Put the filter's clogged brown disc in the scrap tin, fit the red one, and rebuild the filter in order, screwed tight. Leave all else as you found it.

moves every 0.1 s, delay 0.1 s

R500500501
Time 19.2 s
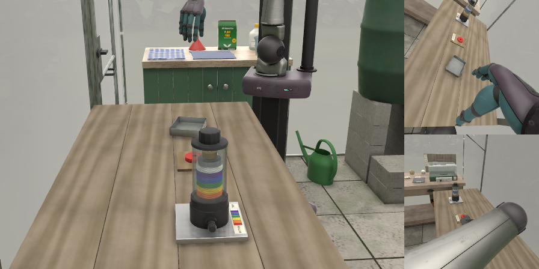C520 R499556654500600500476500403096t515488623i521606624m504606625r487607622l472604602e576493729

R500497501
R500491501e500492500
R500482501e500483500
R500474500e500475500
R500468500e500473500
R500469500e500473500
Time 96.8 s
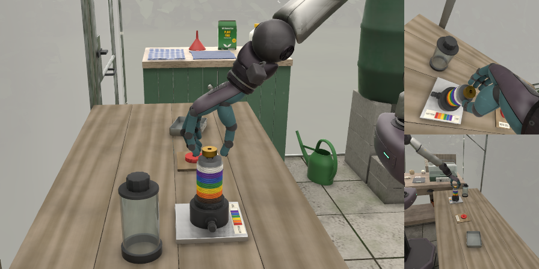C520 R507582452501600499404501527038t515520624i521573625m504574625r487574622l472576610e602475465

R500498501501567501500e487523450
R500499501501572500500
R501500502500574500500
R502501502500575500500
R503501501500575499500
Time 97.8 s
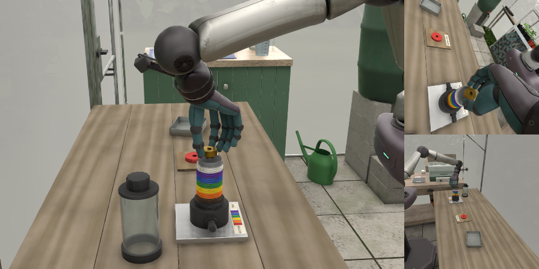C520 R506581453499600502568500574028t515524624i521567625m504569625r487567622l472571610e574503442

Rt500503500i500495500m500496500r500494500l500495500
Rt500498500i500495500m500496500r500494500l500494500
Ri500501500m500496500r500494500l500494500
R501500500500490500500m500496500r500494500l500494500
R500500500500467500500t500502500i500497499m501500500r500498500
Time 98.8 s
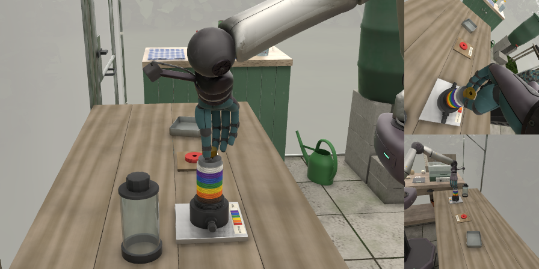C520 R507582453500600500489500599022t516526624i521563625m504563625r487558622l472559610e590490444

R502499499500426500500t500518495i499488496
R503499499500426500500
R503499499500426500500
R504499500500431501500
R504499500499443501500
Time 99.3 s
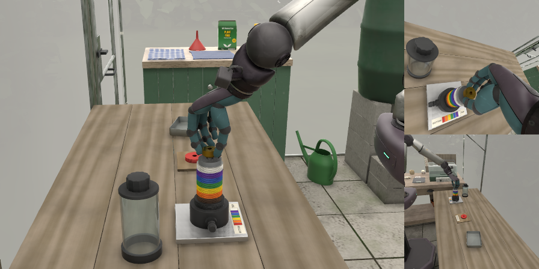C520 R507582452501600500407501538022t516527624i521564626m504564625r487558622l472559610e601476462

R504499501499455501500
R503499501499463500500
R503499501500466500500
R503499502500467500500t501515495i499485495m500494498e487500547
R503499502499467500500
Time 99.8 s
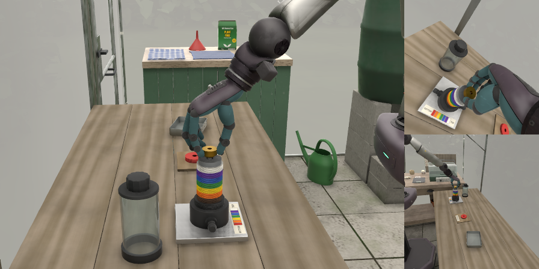C520 R507581452501600501402501480021t515528624i521564626m504565625r487558622l472559610e598473482

R503500502499468500500e484506550
R503499502499468500500e483509549
R503499502499465500500e481514549
R503500502499456500500
R503499502499448499500
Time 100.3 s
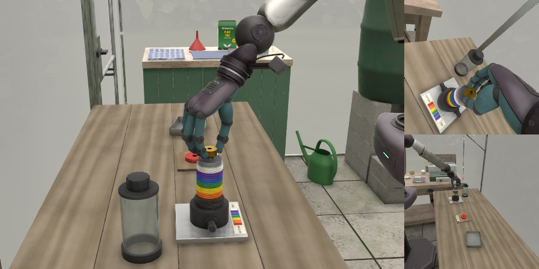C520 R508582452500600501430501428021t515527623i521564625m504564625r487558622l472559610e591478503

R503499503499439499500
R502498503499433499500
R502498503499428500500
R501498504499427499500
R501499504499427499500
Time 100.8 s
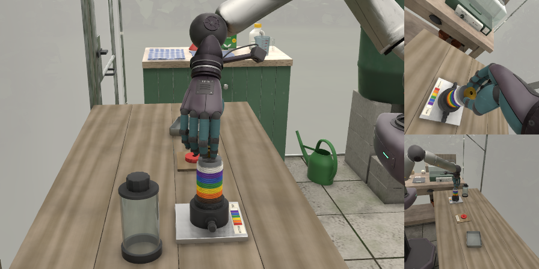C520 R508581452500600501513501401022t515527623i521564625m504564625r487558622l472559610e571498522

R501499504500427499500
R500499503500427500500
R500499503500428500500
R500498502501440499500
R500497502501457499500
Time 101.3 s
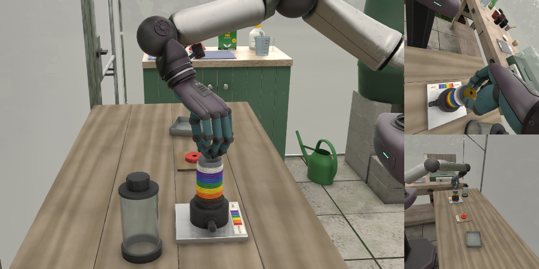C520 R507581453500600499595500468022t515527623i521564625m504564625r487558622l472559610e553515508

R501496501501476500500
R501496501501489500500t502515497i500487497m500496499
R501496501t502513497i500488497
Rt502511498i499490497m500497499
hold
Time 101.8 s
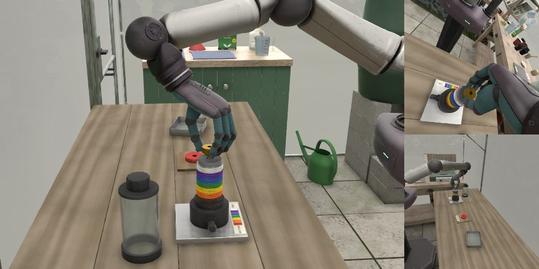C520 R507580453500600500599500483022t515526624i522563626m504564625r487558622l472559610e551517503

hold
R495488505500512501500t502513497i499489497m501496499
R486480511500525501500t502516496i500488496
R468482523500535501500t502517495i500486495m500495498
R451494533499538500500t502513497i499487496
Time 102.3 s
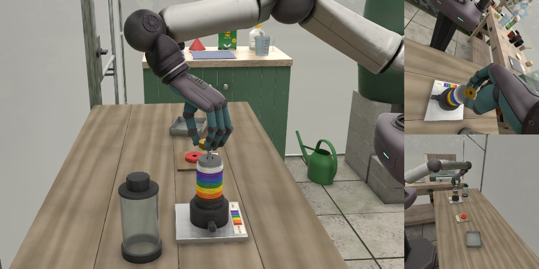C520 R503576456500600501592501461022t515527624i522564626m504564626r487558622l472559610e552516506

R441505538499538500500t502511497i499488496m500496498
R439510539500538500500t502514496i499488496m501496499
R448516534500538500500t502516496i499487496
R459524528500538500500t502518495
R474532519500538501500m500496498
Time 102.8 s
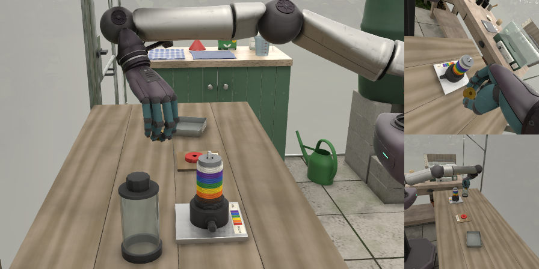C520 R479581470501600500557499418022t515526624i521563626m504564625r487558622l472559610e547529506

R485537512500537501500t502517495i500486495
R494542505500536501500
R499546501500536501500
R501548499500537501500
R502549499500538501500
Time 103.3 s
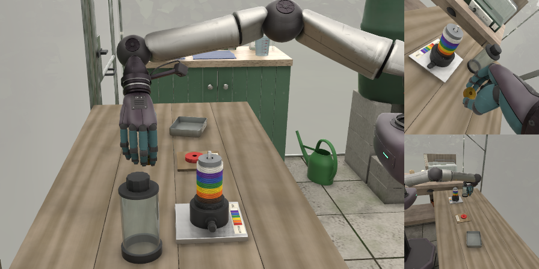C520 R474599473501600500506500400021t515526624i522563626m504564625r487558622l472559610e552527521

R502549499500538501500e513495523
R503547499500536501500
R503539499500528501500
R503529499499518501500
R502516499
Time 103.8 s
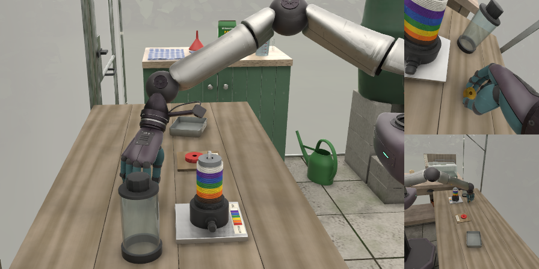C520 R475618473501600500461500408021t515526624i522563626m504564625r487558622l472559610e556525527

R502508500t501513497i498490497m500497499
Rt500504499i499497499m500499500
Rt500499500i500501500m500501500r500501500l500501500
Rt500497500i501503500m500503500r500504500l500504500
Rt500495500i501504500m500505500r500506500l500506500
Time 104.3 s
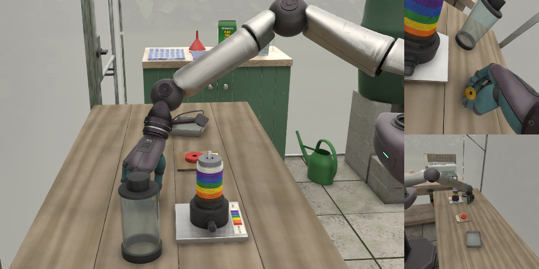C520 R475620473500600500458500409025t515525624i522565626m504565625r487559622l472561610e556526528

Rt500488500i500514499m500513500r500519500l500517500
Rt500492500i499512500m500511500l500515500
Rt500496500i499507500m500507500l501512499
hold
Rl500502500
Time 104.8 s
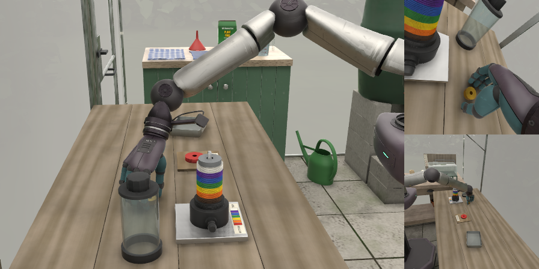C520 R475620473500600500458500409046t515516624i521578626m504577625r487578622l473579609e556526528

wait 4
R501479500500507500500
R501460500500514500500
R501443500500519500500
R501440499500520500500
R501440499500520500500
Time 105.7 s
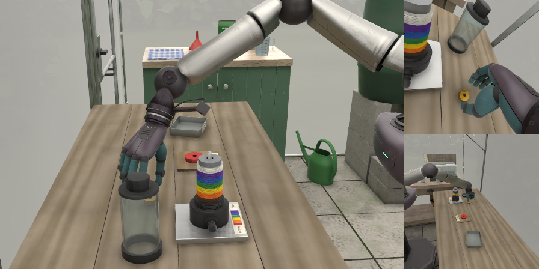C520 R475607473500600500445500417046t515516624i521577626m504577625r487578622l472580609e562512525

R501441499500521500500
R505445497500520500500
R510450494500520500500t500494500i500506500m500506500r500506500l500506500
R523460486500520500500t500493500i500507500m500507500r500507500l501505500
R536469478500521500500l500505500
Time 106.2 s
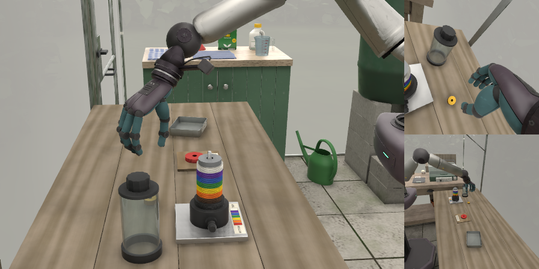C520 R476584472500600500423500437052t515513624i521581626m504581625r487581622l472583610e574492514

R551480469500521500500
R560489463500520500500
R566494460500520500500
R564496461500519500500e553472447
R546496473500514500500e538483464
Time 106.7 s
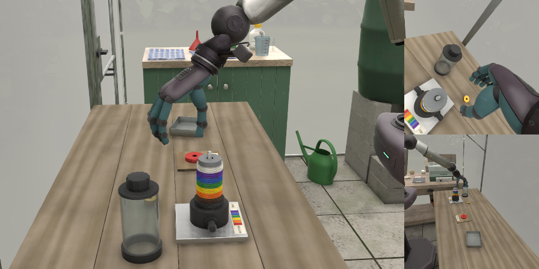C520 R499577457500600500407500463060t515509624i521584626m504584625r487585622l472586610e596474491

hold
R507499498
hold
hold
R501509499
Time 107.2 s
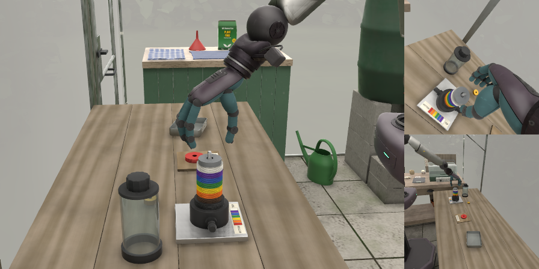C520 R507576452500600500404500472060t515509624i521584626m504584625r487585622l472586610e601472487

R501518499
R501525500500500499500
R501524500
R502516501
hold
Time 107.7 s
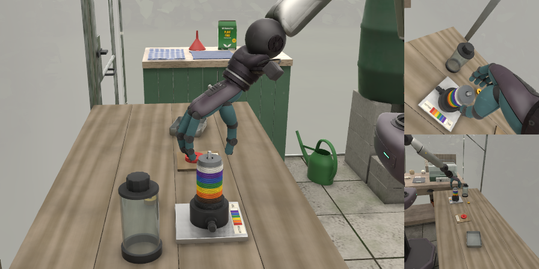C520 R507584451501600500404501472060t515509624i521584626m504584625r487585622l472586610e595474485

hold
Rt500506500i500496500m500495500r500495500l500496500
hold
Rt500506500i500495500m500495500r500495500
Rt500504500i500495500m500495500r500495500l500497500
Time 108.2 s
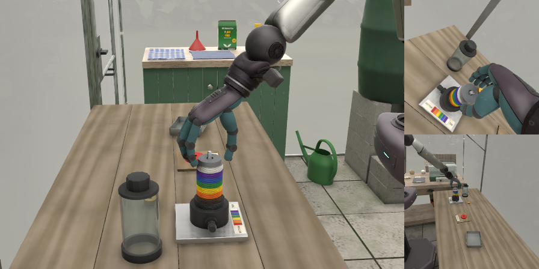C520 R508585451501600500404501472050t515514624i521580626m504580625r487580622l472582610e595474485

Rt500504500i500495500m500495500r500495500l500497500
Rt500504500i500494500m500495500r500494500l500497500
Rt500504500i500494500m500495500r500494500l500497500
Ri500494500m501500500r500494500l500497500
Rt500501500i500499500m500499500r500495500l500493500
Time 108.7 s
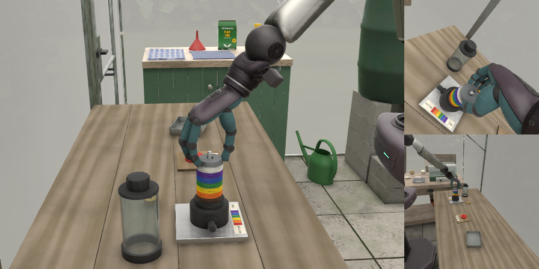C520 R507585451501600500404501472040t515518624i521573626m504575626r487572622l472578610e595474485

Rt500506499i500497499m500498499l500493500
Rt501511498i499494498m500496498
Rt501514497i499492498m500495498
Rt501513498m500495499
Rt501513498i500491499r500499500l500498500
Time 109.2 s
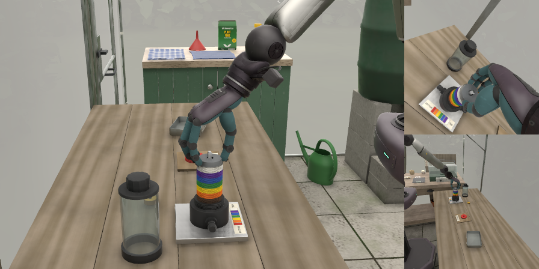C520 R508585451501600500404501472038t515520624i521573625m504575625r487568622l472571610e595474485

hold
Rm501494499
hold
hold
hold
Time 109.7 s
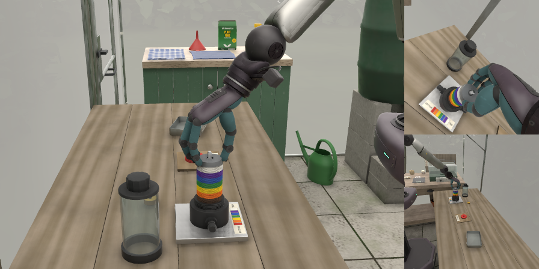C520 R508585451501600500404501472038t515520624i521572626m504574625r487567622l472569610e595474485

R501484502500502500500
R500470505500504500500
R499466517500505501500
R497474532500506500500
R494489550500506500500
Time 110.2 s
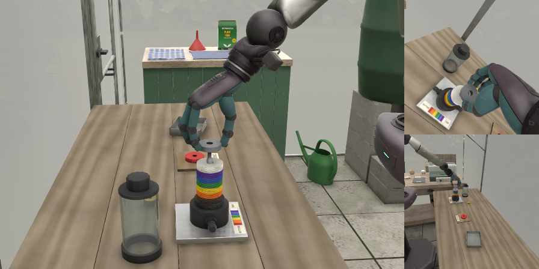C520 R507576456500600500403500477038t515520624i521572626m504574625r487567622l472569610e601472487

R491500562500506500500
R491508570500506500500
R491513571500506500500
R493519560500506500500
R495526546500506500500
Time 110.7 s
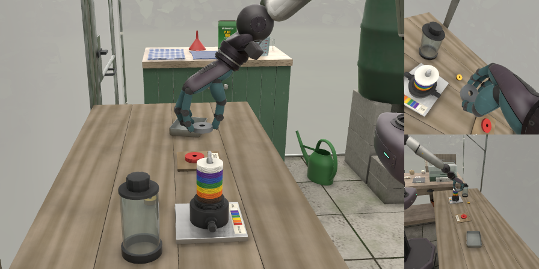C520 R503579483501600500401501486038t515520624i521572626m504574625r487567622l472569610e599474498

R498533529500506500500
R499538518501506500500
R500543508501506501500
R501546503501506501500
R502547500500506500500
